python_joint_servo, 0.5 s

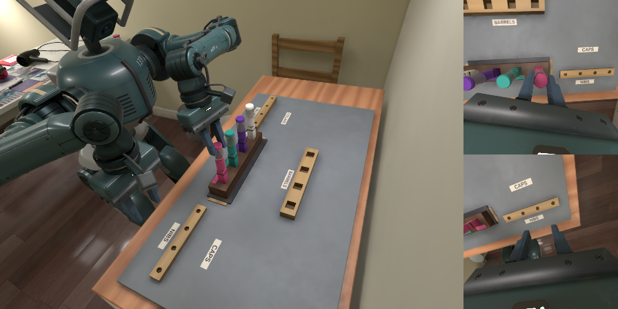R joints 124 62 -104 103 -71 103 46, 419 -321 196, -1 -1 -100, -9 -100 1, 41. L joints 106 -1 -84 80 91 -92 -115, 459 -100 178, 25 -6 -97, -27 -96 0, 24. Torso joints 292. Base. Camera 752 -512 604, -39 63 -67, 89 43 -11
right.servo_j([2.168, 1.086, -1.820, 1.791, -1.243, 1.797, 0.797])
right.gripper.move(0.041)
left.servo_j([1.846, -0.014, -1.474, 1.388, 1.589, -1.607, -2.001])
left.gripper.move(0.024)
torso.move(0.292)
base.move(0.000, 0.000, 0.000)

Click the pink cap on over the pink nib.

left.servo_j([1.830, -0.011, -1.484, 1.401, 1.575, -1.595, -1.993])
left.gripper.move(0.014)
